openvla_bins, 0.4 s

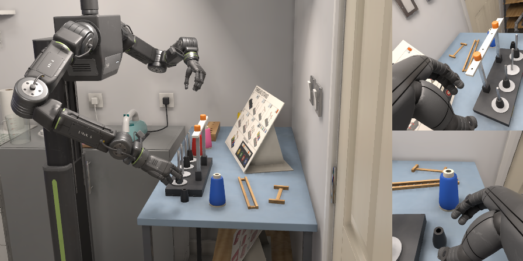R -77 152 1424, 33 62 71, 87 9 -48, 41, tips 13 12 105, 20 66 105, 5 66 105, -8 33 55, -18 33 50. L -20 -175 1822, -23 97 2, -67 -17 72, 40, tips 13 -13 104, 20 -66 105, 6 -65 106, -8 -34 55, -18 -32 50. Base. Camera 1449, -3 -97 -25

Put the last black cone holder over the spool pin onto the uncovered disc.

134 142 125 137 136 127 130 128 128 128 128 128 128 128 128 128 128 128 128 128 128 128 128 128 128 128 128 128 125 128 128 128 128 128 128 128 128 128 128 128 128 128 128 128 128 128 128
